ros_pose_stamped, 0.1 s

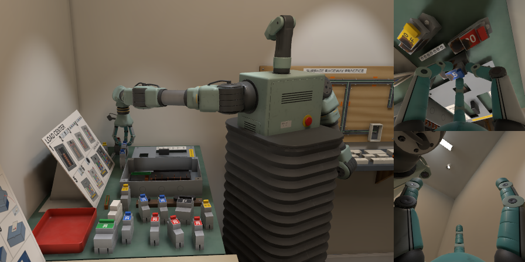R 205 -203 345, -1 15 99, 90 -43 7, 142, tips 0 -82 147, 71 41 147, -71 41 147. L 620 436 68, 0 0 -100, 89 -45 0, 30, tips 0 22 145, 20 -11 146, -21 -11 146. Base. Camera -942 892 604, 84 -46 -29, -48 -88 1
right_pose: {position: {x: 0.2050, y: -0.2025, z: 0.3447}, orientation: {x: -0.037, y: -0.068, z: -0.845, w: 0.529}}
right_gripper: {position: 0.1421}
right_thumb: {thumb_x: 0.0000, thumb_y: -0.0819, thumb_z: 0.1466}
right_index: {index_x: 0.0708, index_y: 0.0409, index_z: 0.1467}
right_middle: {middle_x: -0.0708, middle_y: 0.0409, middle_z: 0.1467}
left_pose: {position: {x: 0.6198, y: 0.4356, z: 0.0681}, orientation: {x: -0.851, y: -0.525, z: -0.001, w: 0.002}}
left_gripper: {position: 0.0298}
left_thumb: {thumb_x: 0.0000, thumb_y: 0.0223, thumb_z: 0.1453}
left_index: {index_x: 0.0203, index_y: -0.0110, index_z: 0.1464}
left_middle: {middle_x: -0.0206, middle_y: -0.0111, middle_z: 0.1461}
base: {forward: 0.0000, left: 0.0000, turn_left: 0.000}

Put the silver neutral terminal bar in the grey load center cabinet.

right_pose: {position: {x: 0.2049, y: -0.2026, z: 0.3447}, orientation: {x: -0.037, y: -0.067, z: -0.845, w: 0.529}}
right_thumb: {thumb_x: 0.0000, thumb_y: -0.0818, thumb_z: 0.1467}
right_index: {index_x: 0.0707, index_y: 0.0408, index_z: 0.1468}
right_middle: {middle_x: -0.0707, middle_y: 0.0408, middle_z: 0.1468}
left_pose: {position: {x: 0.6198, y: 0.4355, z: 0.0681}, orientation: {x: -0.851, y: -0.525, z: 0.000, w: 0.002}}
left_gripper: {position: 0.0383}
left_thumb: {thumb_x: 0.0000, thumb_y: 0.0261, thumb_z: 0.1462}
left_index: {index_x: 0.0238, index_y: -0.0135, index_z: 0.1463}
left_middle: {middle_x: -0.0237, middle_y: -0.0136, middle_z: 0.1459}
base: {forward: 0.0001, left: -0.0001, turn_left: 0.000}
